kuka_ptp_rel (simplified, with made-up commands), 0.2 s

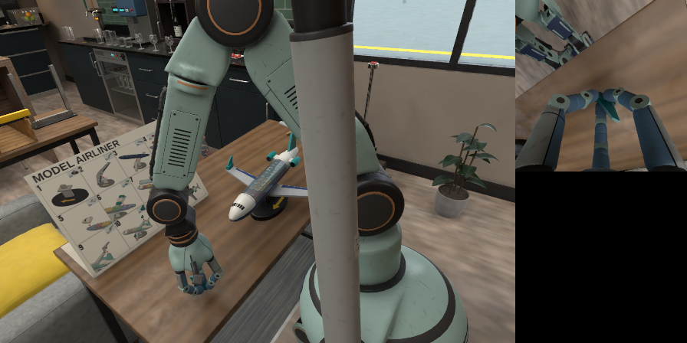R joints -37 20 133 -9 27 17, 235 198 40, -10 -5 -99, 87 47 -12, 10, tips 0 -13 146, 11 6 146, -12 7 146. Torso joints 261. Base. Camera -158 463 631, 52 -66 -54, -80 -60 -5

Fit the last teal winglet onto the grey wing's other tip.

PTP_REL {A1 -0.41, A2 0.05, A3 -0.01, A4 -0.28, A5 0.01, A6 0.68}
GRIP(0.0)
SET_base({forward -1.7, left 4.0, turn_left 0.00})
